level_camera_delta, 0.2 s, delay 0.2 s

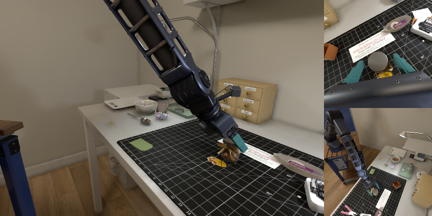R 211 254 487, 64 75 20, 30 0 -95, 85. Camera 321, 1 31 95, 100 -2 0

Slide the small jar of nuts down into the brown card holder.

R503503502500500500460
